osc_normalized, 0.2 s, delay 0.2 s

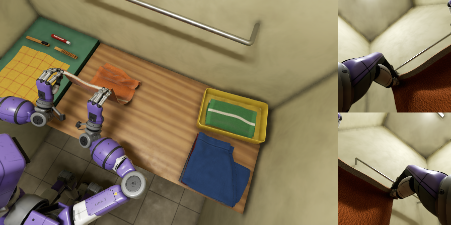R 618 -116 271, 100 0 -5, 5 0 100, 0, tips 16 39 126, 21 50 126, 4 49 127, -13 46 121. L 618 99 272, 100 0 -5, -5 0 -100, 0, tips 14 -36 125, 21 -49 125, 4 -49 127, -13 -47 122. Base. Camera 395 -471 987, 32 8 -94, 39 -92 5

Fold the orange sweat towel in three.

[-0.088, -0.006, -0.008, 0.002, 0.133, 0.000, 1.00, 0.000, 0.000, 0.000, 0.000, 0.000, 0.000, 0.000, 0.000, 0.000, 0.000, 0.000, 0.000, -0.089, 0.001, -0.008, 0.000, 0.134, -0.001, 1.00, 0.000, 0.000, 0.000, 0.000, 0.000, 0.000, 0.000, 0.000, 0.000, 0.000, 0.000, 0.000, 0.000, 0.000, 0.000]
